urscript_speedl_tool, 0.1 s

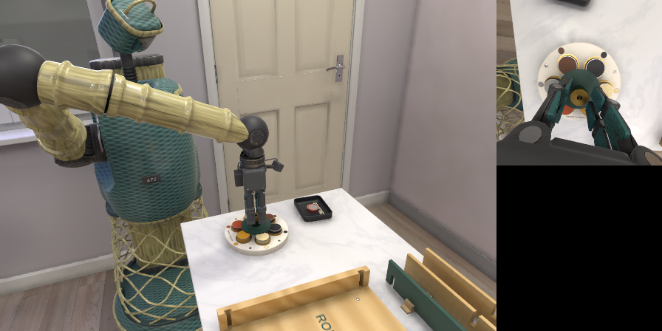R -9 500 750, 0 100 -1, 10 -1 -99, 37. Camera 574, -2 43 90, 100 6 0

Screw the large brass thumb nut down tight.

speedl(in_tool([0.001, -0.003, 0.001, 0.11, 0.00, -2.18]), a=5)
rq_move(170)
